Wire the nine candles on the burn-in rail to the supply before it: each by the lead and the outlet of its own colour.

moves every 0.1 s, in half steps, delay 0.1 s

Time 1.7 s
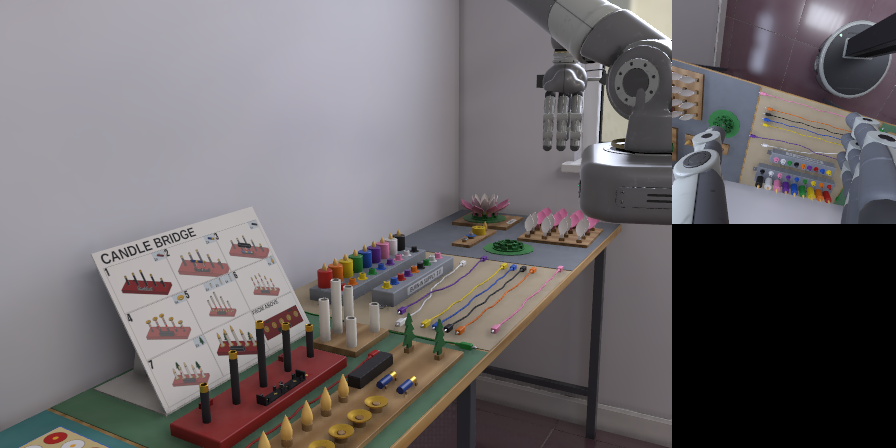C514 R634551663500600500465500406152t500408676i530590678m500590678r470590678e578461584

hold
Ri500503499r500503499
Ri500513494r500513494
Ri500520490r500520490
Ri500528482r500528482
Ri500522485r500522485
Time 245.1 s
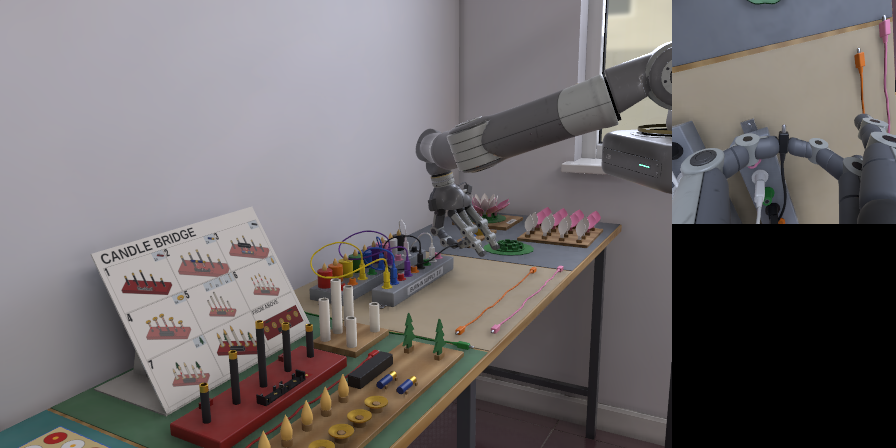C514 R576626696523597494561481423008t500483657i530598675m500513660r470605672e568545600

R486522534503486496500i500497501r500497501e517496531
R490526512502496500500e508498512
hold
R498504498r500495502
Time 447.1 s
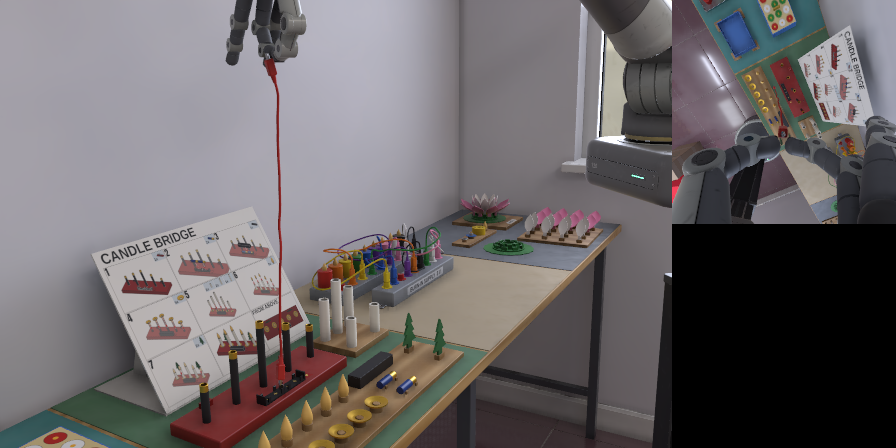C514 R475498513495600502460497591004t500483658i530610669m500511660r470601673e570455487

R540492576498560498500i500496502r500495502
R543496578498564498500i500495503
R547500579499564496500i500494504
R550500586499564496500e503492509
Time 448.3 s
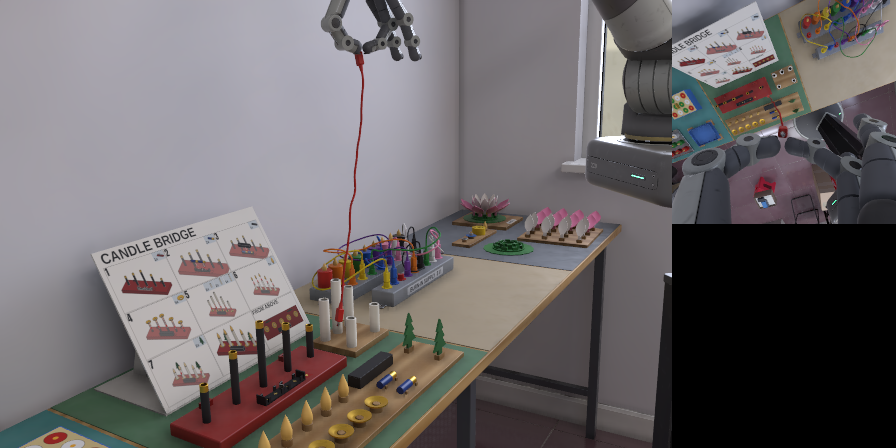C514 R511497568500600500589500546004t500483658i530598675m500511660r470595677e574446494

R572504575500564498500e491500517
R573508573502562498500e487504516
R568516564502556500500e484508513
R565526558500552500500
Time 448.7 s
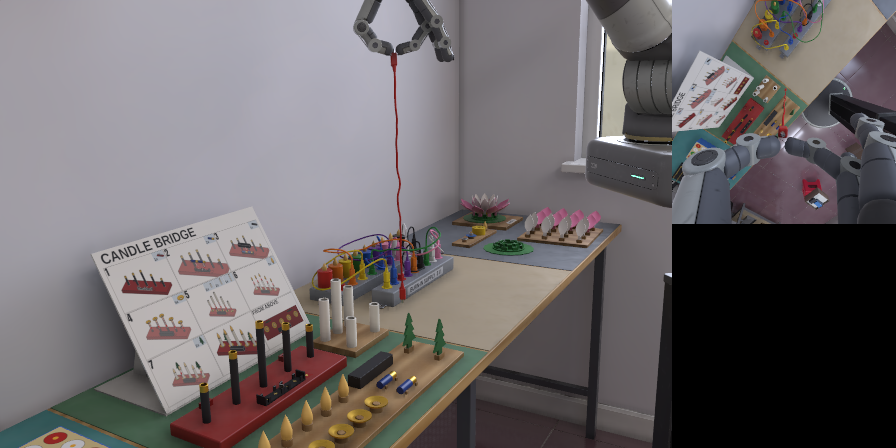C514 R527498585500600500600500499004t500483658i530595676m500511660r470595677e572446497

R562536553500548498500
R560542551502542498500
R556548550502536498500
R554554550500532498500
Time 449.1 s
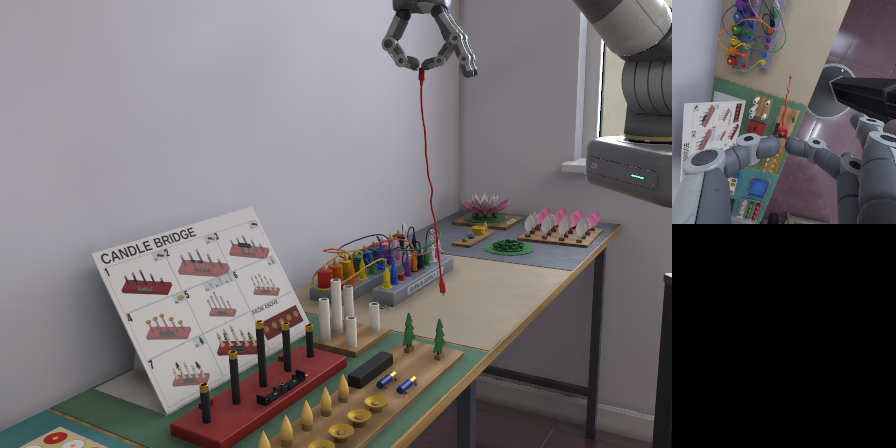C514 R541507596499600500593500464004t500483658i530595676m500511660r470595677e567449501

R554560554500526498500e460530532
R553566558502520500500e459534538
R551570557502514500500e460532546
R553574558500510500500e460534554
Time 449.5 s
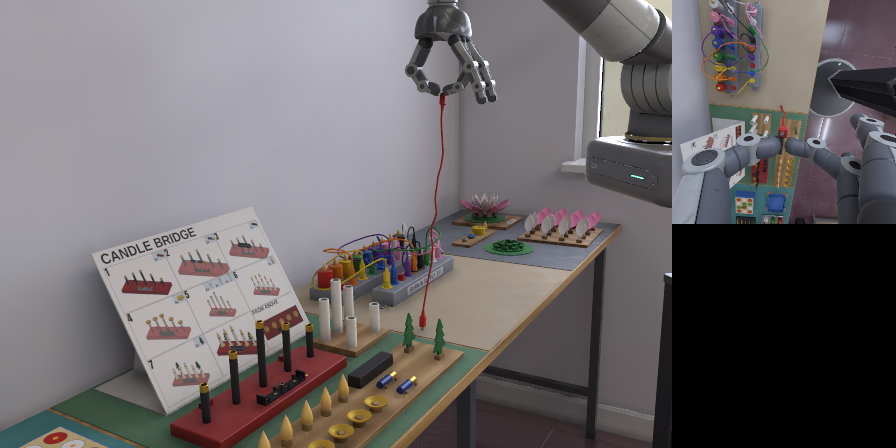C514 R553521609500600499585500447005t500483658i530595676m500511660r470595677e559454509

R552578562
R552580566502502498500
R555580572
R558578577
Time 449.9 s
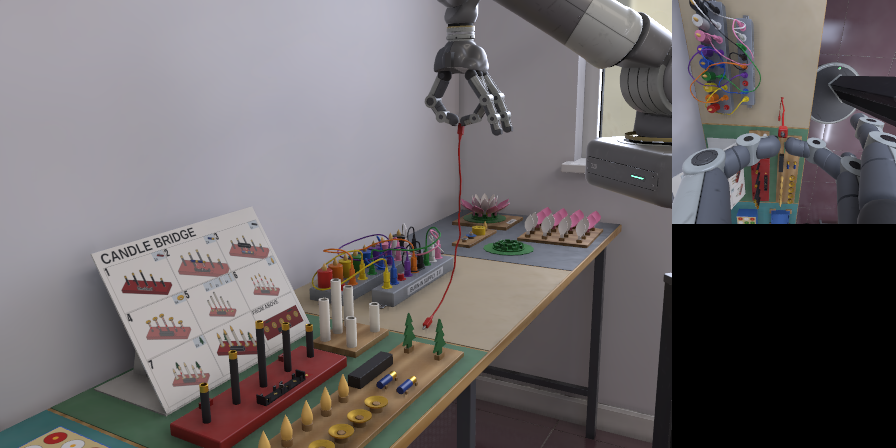C514 R565538623500600499583500444005t500483658i530595676m500511660r470595677e551461523

R563574582e477542602
R565572584e484546607
R565576584e494548608
R563580584e502550608
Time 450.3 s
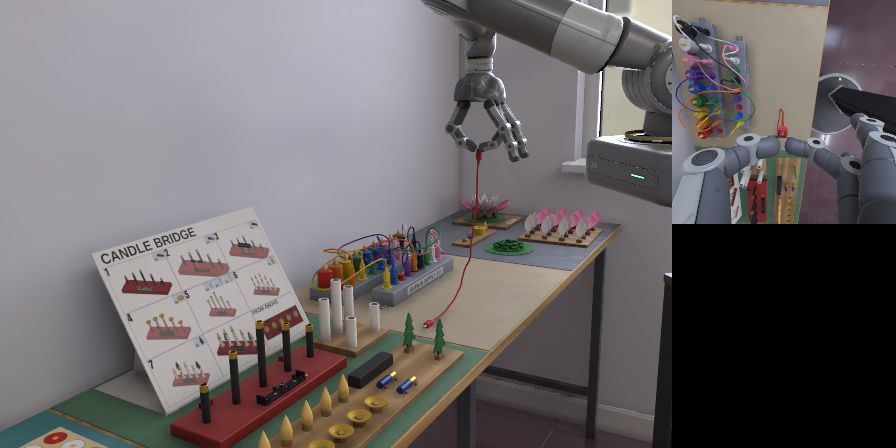C514 R579555641500600499583499444005t500483658i530595676m500511660r470595677e546470546

R561584581e507554603
R558588577e512560597
R553592572e515566590
R551596570504500499500
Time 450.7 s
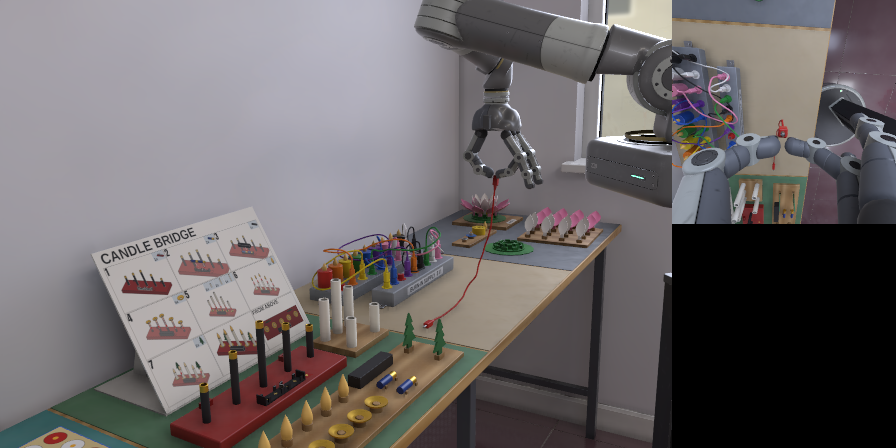C514 R593574658500600499583499444004t500483658i530595676m500511660r470595677e548482570

R548602565505500497500
R543606560505498497500
R540612553507498495500
R536616549507500495500e521590542
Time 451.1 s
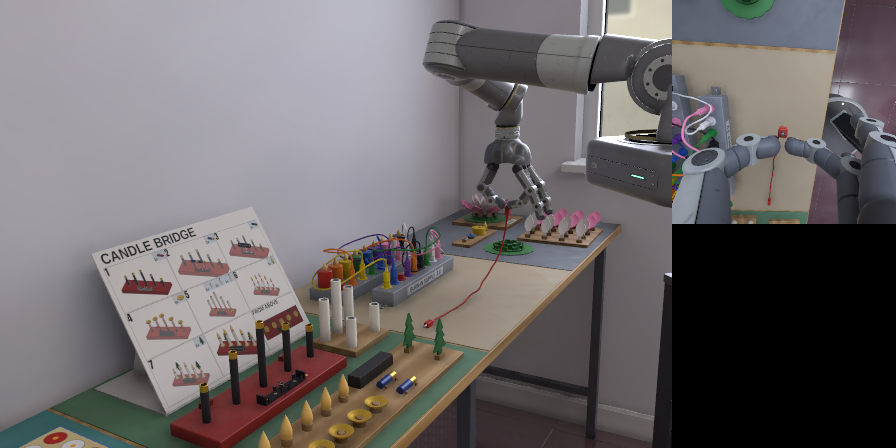C514 R604597672502600501583498444004t500483658i530595676m500511660r470595677e554497588

R531616544507500495500
R527612541507498495500
R526602541505498497500
R524594539500500500500
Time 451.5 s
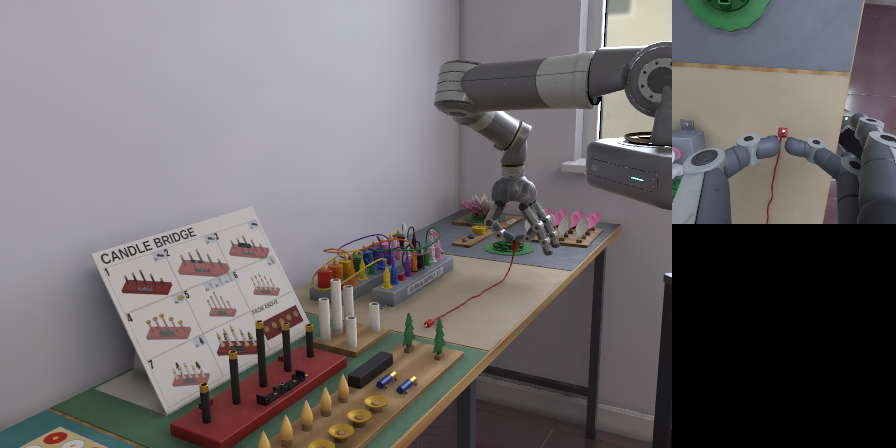C514 R612622682506600504583497444005t500483658i530595676m500511660r470595677e560516598

R520576536495500503500
R517558531495498505500
R512536522495498505500
R508520514495500503500
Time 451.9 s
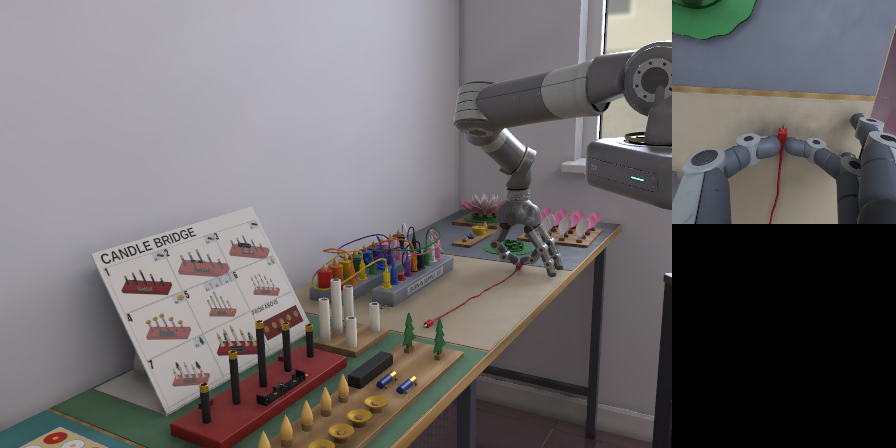C514 R617638689504600499583496444005t500483658i530595676m500511660r470595677e572527608

R501508508t500504498i500499500m500493496
R497506504502500502500m500492496r500499500
R498504502t500505498m500491495
hold
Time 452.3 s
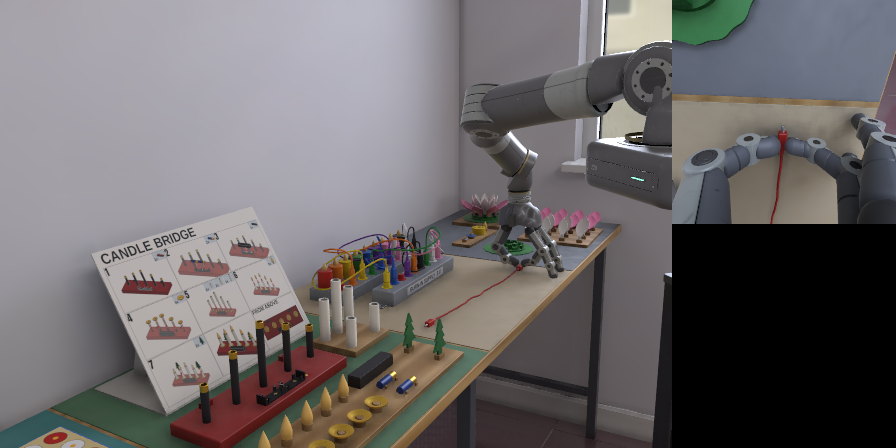C514 R618639690504600497582495443005t500483658i530596676m500511660r470596676e576529611

Rt500504498i500499501m500493496
R498510502t500501499i500499500m500498499r500499500
R498514502t500499500i500499500m500501500r500500501
R498516500t500497500i500499500m500502500r500499501e502514498
R498516500t500496500m500504500r500499501
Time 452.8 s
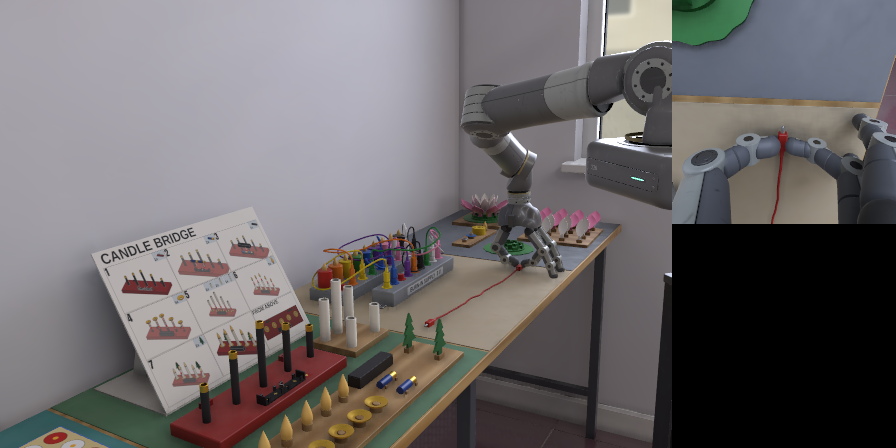C514 R618640690504600497582495443005t500483658i530597675m500512660r470598675e576529611

Rt500495500m500504500
Rt500498500m500504500r500498501
Ri500498502r500497501
Ri500497502
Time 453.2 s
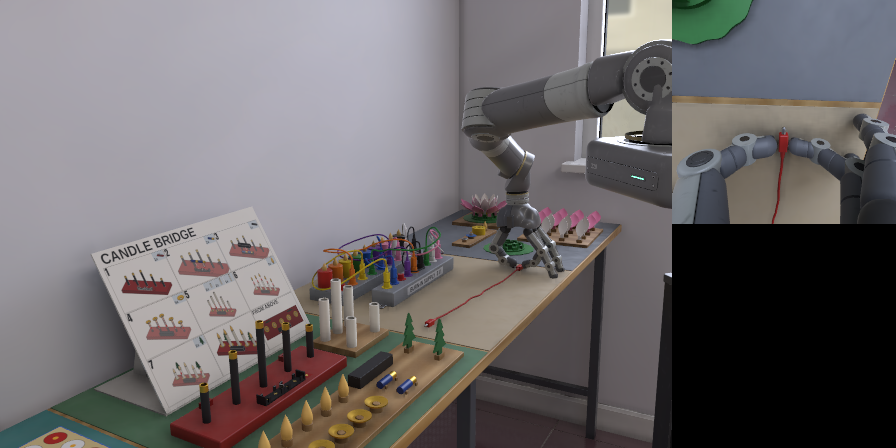C514 R617640690506600496582493443014t500479658i530598674m500516660r470598675e577531611

R500512498t500506500i500526483m500496500r500526483
R499516496i500527482m500495500r500526482
R497516493r500523484
Rt500499500m500499499
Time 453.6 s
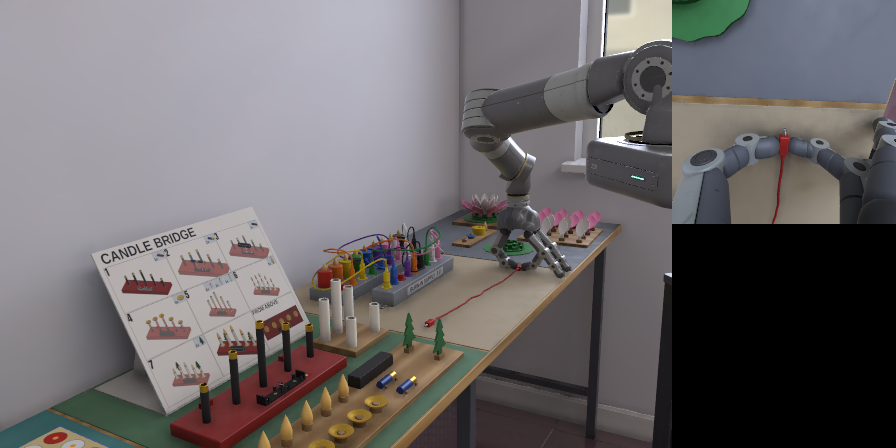C514 R617642690504600497582495444009t500483657i530620661m500515660r470619661e576531611

Rt500501500i500499500m500496498r500501500
Rt500502499i500495505m500494496r500493506
Rt500503499i500493506m500493496
R499502496i500492506r500490508
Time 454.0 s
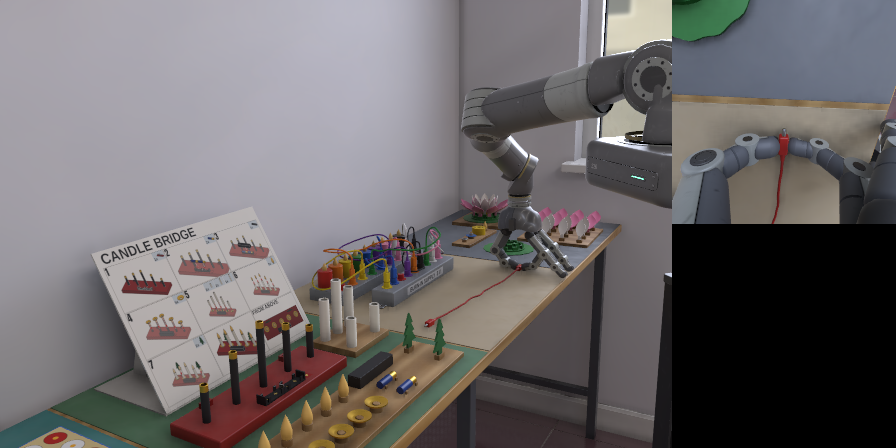C514 R617642690503600498582497444008t500483657i530621660m500514659r470620661e576531611

R499494496t500503499i500492506r500493505
R496476497500500498500i500492506r500493505
R494456501503504496500i500492505m500493497
R485438504503506492500t500504499i500492505r500499500
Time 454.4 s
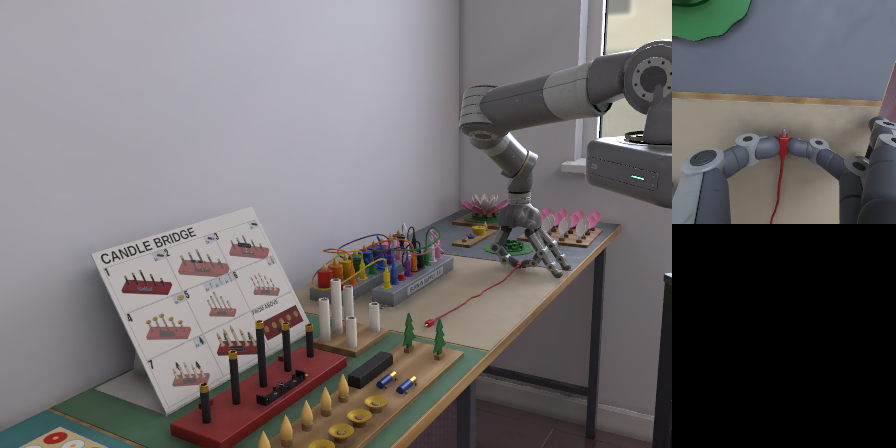C514 R617638689504600498582496443008t500483657i530612667m500514659r470608670e575530610

R472434507502508488500i500492505
R440452516500510488500i500492505
R410476525500510488500i500492504r500504497
R398492529500510486500
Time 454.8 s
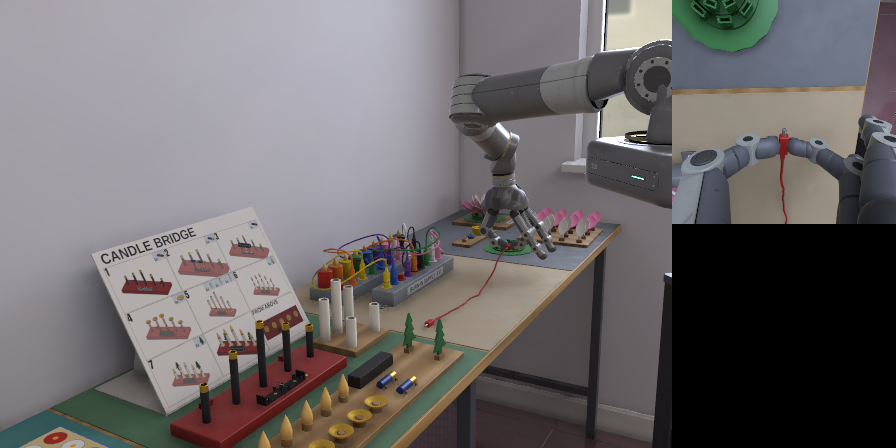C514 R608627692511599499578491438007t500483657i530602673m500514659r470603674e569523606

R398498529500510486500
R402500528500508488500i500496502
R408500527502508490500
R421506523501508492500
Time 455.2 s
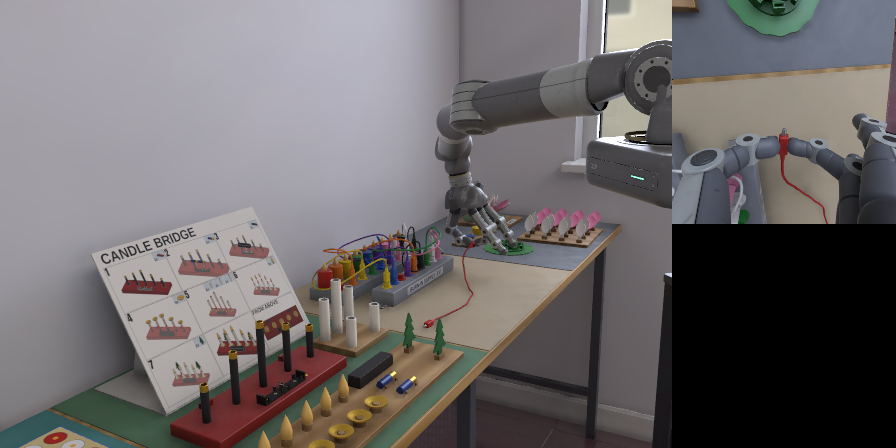C514 R586626699522598498572482432007t500483657i530597676m500514659r470602674e569526606

R434510517501506494500
R456518511501504496500
R475524504
R490522498
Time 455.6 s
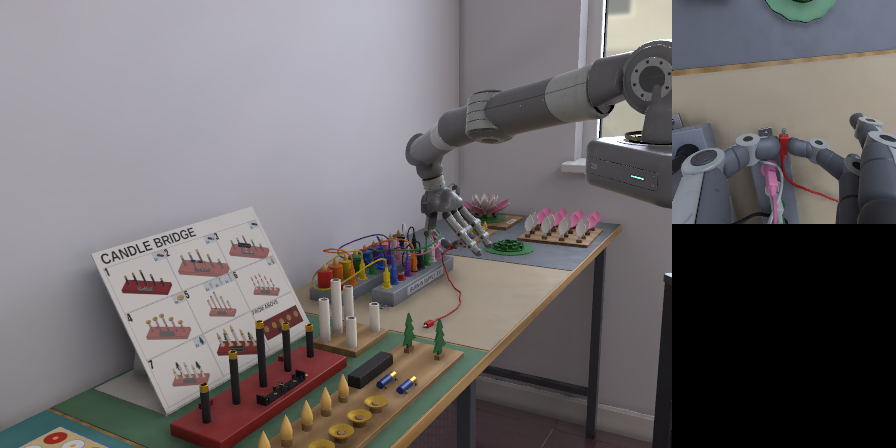C514 R573629702527596497568479429007t500483657i530595677m500514659r470602674e578532612

R496510499
R498502500
hold
hold
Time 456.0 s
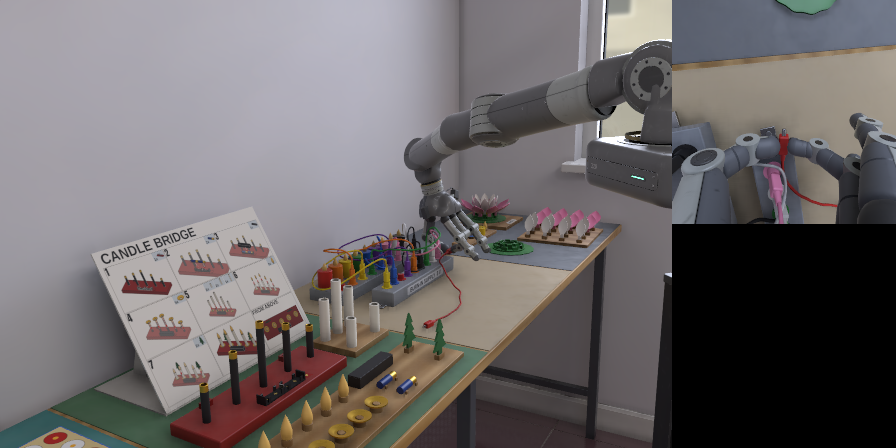C514 R573631701526596498568480429007t500483657i530594677m500514659r470602674e581534613

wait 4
R502500498
hold
hold
hold
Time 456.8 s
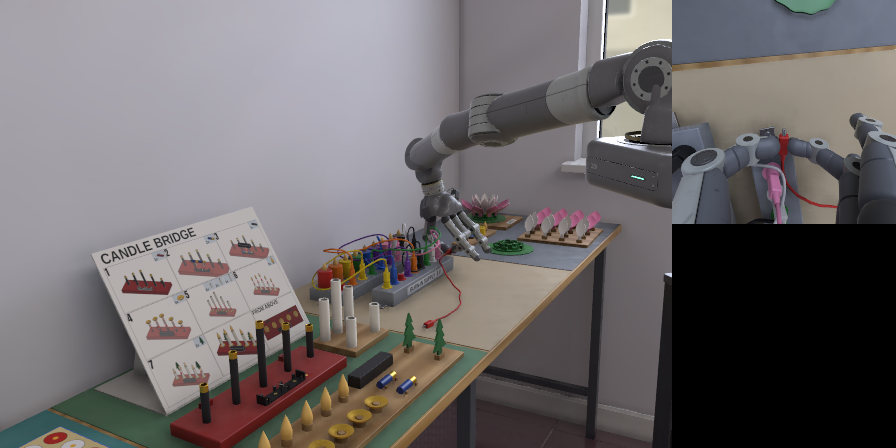C514 R573631701526596498568480429007t500483657i530594677m500514659r470602674e580534612

R500508500503498496500
R500518500507498493500
R498524500510498490500
R498526500510498490500
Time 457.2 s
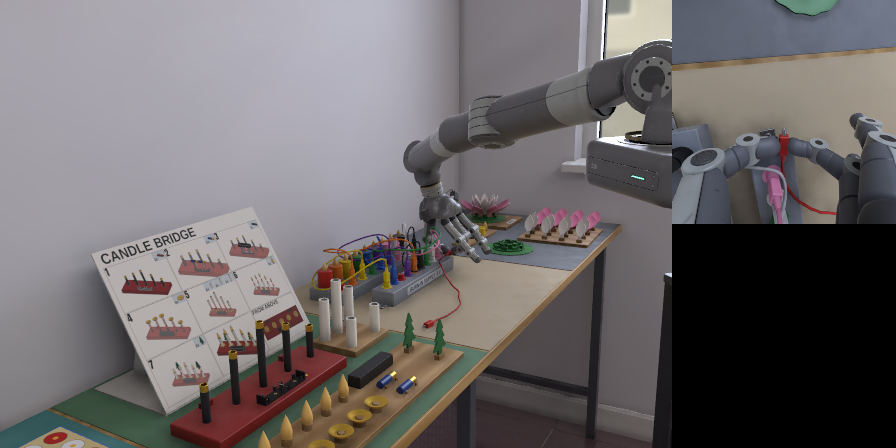C514 R573633702529596500568480430007t500483657i530594677m500514659r470602674e579535611

R498526500508496491500
R498520500507498493500
R496512497
R498504498502500498500
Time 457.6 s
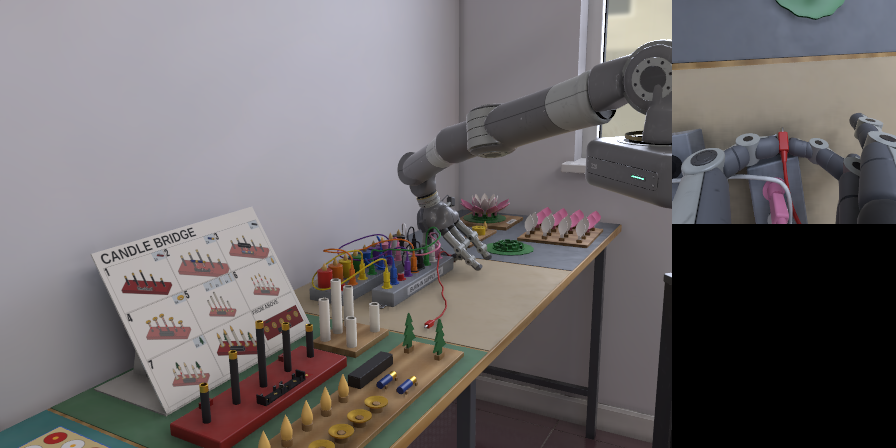C514 R573638702535593506568479430007t500483657i530594677m500513659r470602674e578540609

hold
hold
Rt500506497i500503498m500490495r500508495
R498500500t500512494i500506497m500481489r500509494
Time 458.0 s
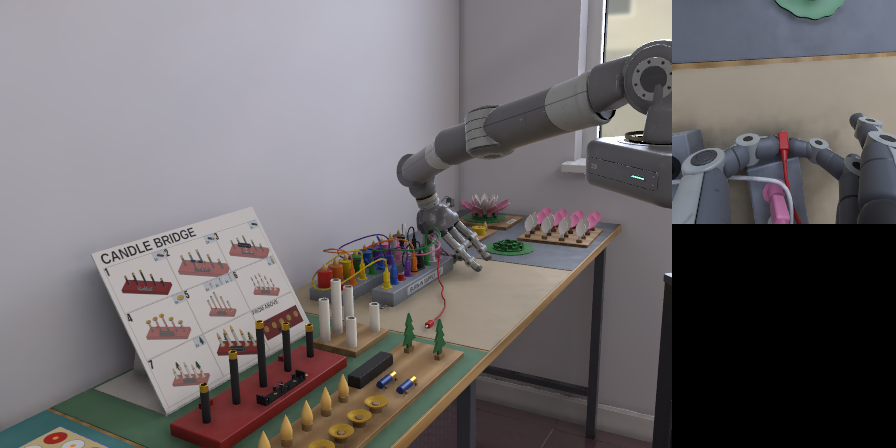C514 R573638702536593507568479429007t500483657i530594677m500513659r470602674e577540609

R500488500t500518488i500505497m500472480
R502466502500500502500t500519488i500501499m500471479r500504497
R504432503494504509500t500519488i500498501m500470480r500503498
R504404503491510515500i500497502
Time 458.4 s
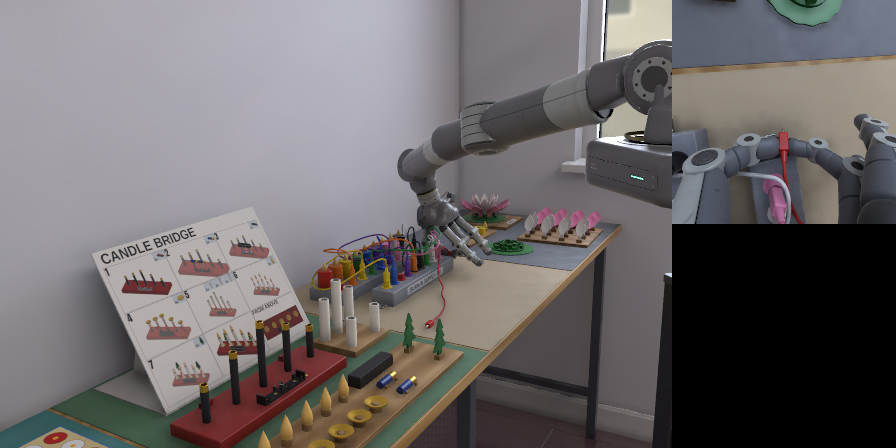C514 R573633702534594506568480429006t500484657i530598674m500513659r470605672e575538607

R504390503489512516500i500497502r500503498
R504384501487510518500
R504382501486510520500
R501384496486512522500e518422515
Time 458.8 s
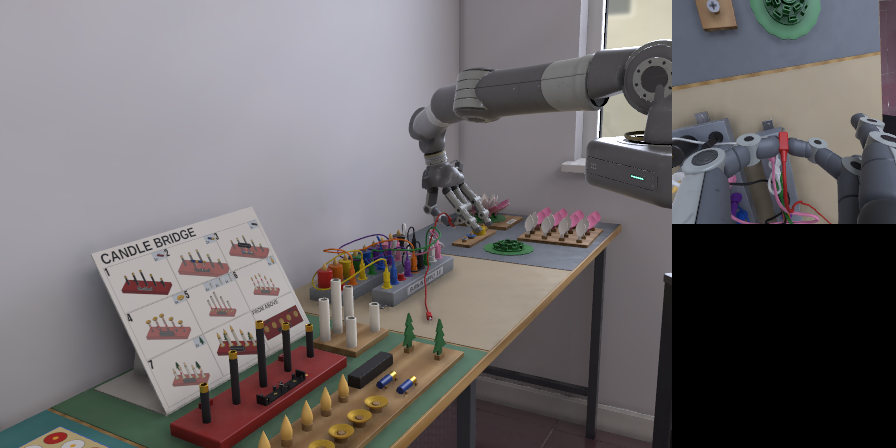C514 R574609703521598497565483426005t500484657i530596676m500512659r470605672e572521609

R484392477486512524500
R463410453485512526500
R441444427486512524500
R430474411486512524500
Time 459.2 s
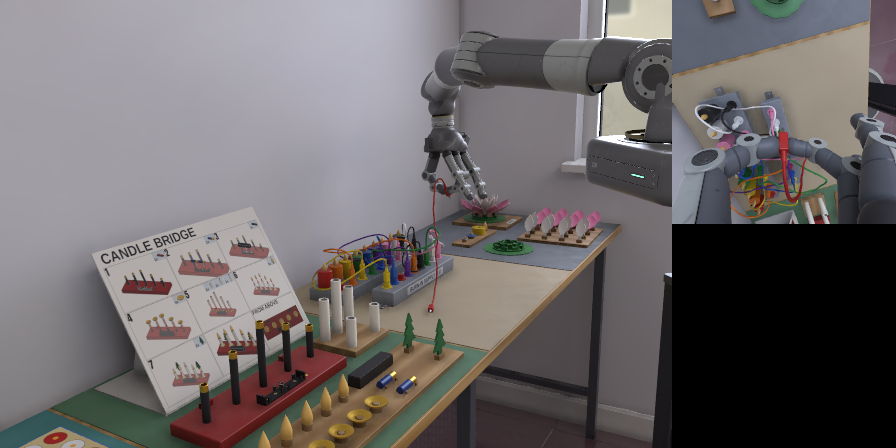C514 R568587695502599487560488421005t500484657i530595676m500512659r470605672e571503608

R425494406488510522500
R423498406488508522500
R423500404488508522500
R425500404488508522500
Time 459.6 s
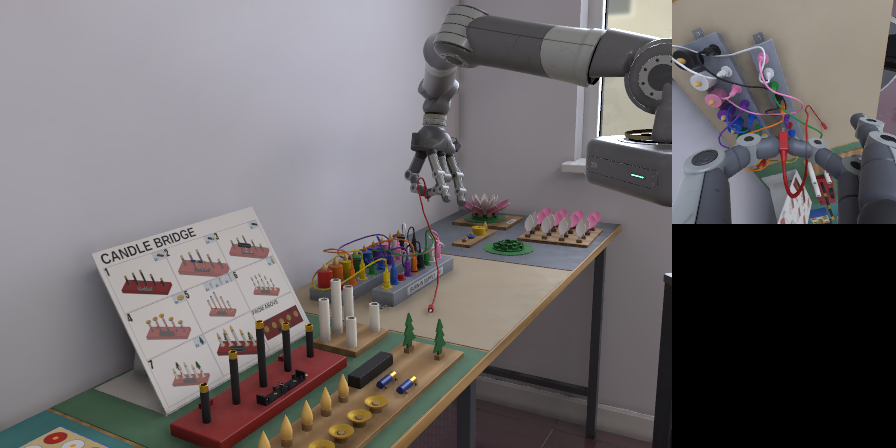C514 R550586675483596480556492418005t500484657i530595676m500512659r470605672e561491596

R425506406488508522500
R430520413490508523500e475482453
R448552436493506515500
R470584462495502507500
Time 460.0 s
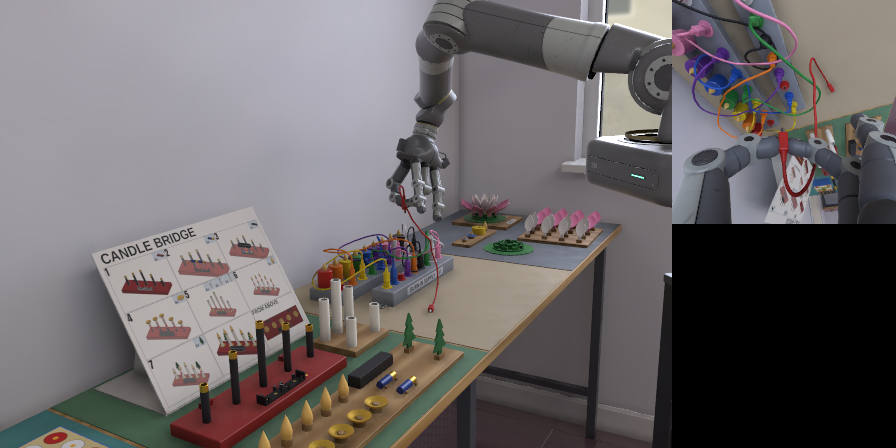C514 R534589655466591475552496415005t500484657i530595676m500512659r470605672e554484584

R486604485
R498606498
R500592500
R500574500e498556510
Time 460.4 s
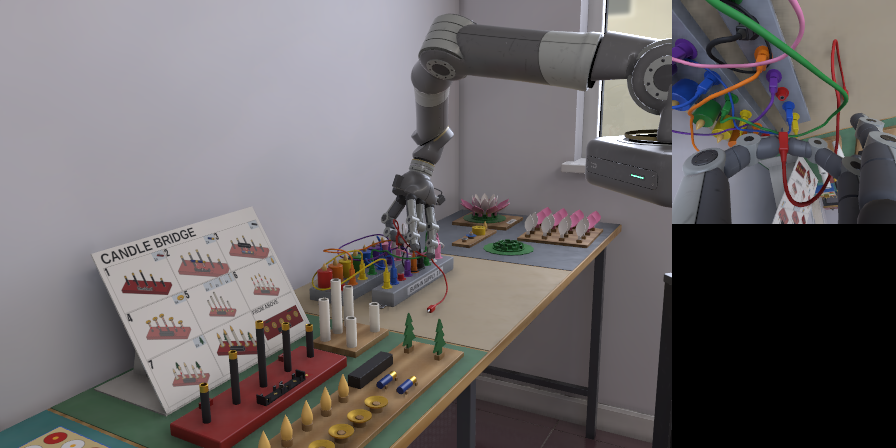C514 R531611651465590473552494415005t500484657i530595676m500512659r470605672e552496585

R502552500502502500500
R502532500t500520487i500499500m500470478
R500514500
hold
